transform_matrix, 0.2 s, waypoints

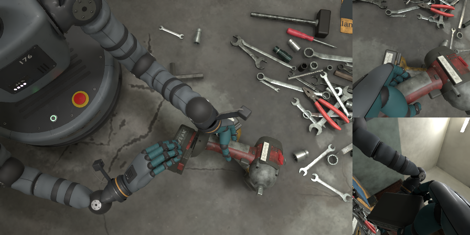R 443 154 235, 30 86 -40, -30 49 82, 71, tips 15 6 126, 22 91 126, 4 92 126, -12 92 121, -27 93 108. L 533 295 177, 77 -26 -59, 31 -65 69, 42, tips 14 -22 124, 19 -84 126, 2 -73 125, -12 -69 122, -28 -70 109. Camera 512 130 1114, -16 11 -98, 60 80 -1
right matrix: -0.905 -0.298 0.303 0.443 0.129 0.487 0.864 0.154 -0.405 0.821 -0.402 0.235; gripper: 0.071; thumb: 0.015 0.006 0.126; index: 0.022 0.091 0.126; middle: 0.004 0.092 0.126; ring: -0.012 0.092 0.121; little: -0.027 0.093 0.108
left matrix: 0.562 0.313 0.766 0.533 0.713 -0.652 -0.257 0.295 0.419 0.690 -0.590 0.177; gripper: 0.042; thumb: 0.014 -0.022 0.124; index: 0.019 -0.084 0.126; middle: 0.002 -0.073 0.125; ring: -0.012 -0.069 0.122; little: -0.028 -0.070 0.109

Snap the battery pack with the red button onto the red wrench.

right matrix: -0.923 -0.266 0.280 0.443 0.150 0.421 0.894 0.155 -0.355 0.867 -0.349 0.228; gripper: 0.055; thumb: 0.015 0.039 0.123; index: 0.021 0.070 0.125; middle: 0.004 0.085 0.126; ring: -0.012 0.088 0.122
left matrix: 0.550 0.293 0.782 0.533 0.705 -0.665 -0.246 0.296 0.448 0.687 -0.573 0.182; gripper: 0.027; thumb: 0.009 -0.054 0.112; index: 0.021 -0.052 0.119; middle: 0.004 -0.059 0.121; ring: -0.013 -0.069 0.122; little: -0.027 -0.069 0.109
